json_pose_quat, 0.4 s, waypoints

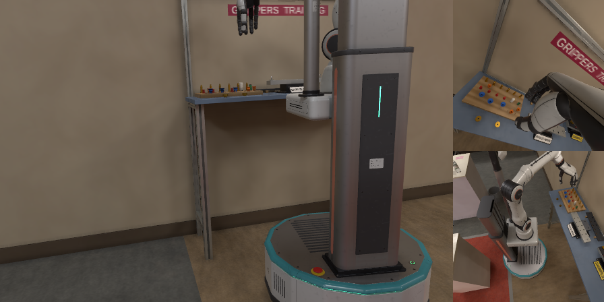R 436 316 1168, 0 0 -100, 100 0 0, 61, tips 30 36 179, 32 120 182, 5 116 178, -23 117 176, -44 113 159. Base. Camera -1203 552 934, 97 -7 -21, -9 -100 -5
{"arm": {"position": [0.436, 0.316, 1.168], "rotation": [0.000, 0.707, 0.707, -0.001], "gripper": 0.061, "thumb": [0.030, 0.036, 0.179], "index": [0.032, 0.120, 0.182], "middle": [0.005, 0.116, 0.178], "ring": [-0.023, 0.117, 0.176], "little": [-0.044, 0.113, 0.159]}, "base": [0.000, 0.000, 0.000]}

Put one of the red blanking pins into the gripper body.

{"arm": {"rotation": [0.000, 0.707, 0.707, 0.000], "gripper": 0.030, "thumb": [0.031, 0.044, 0.177], "index": [0.030, 0.094, 0.180], "middle": [0.006, 0.091, 0.171], "ring": [-0.020, 0.091, 0.172], "little": [-0.041, 0.090, 0.160]}}
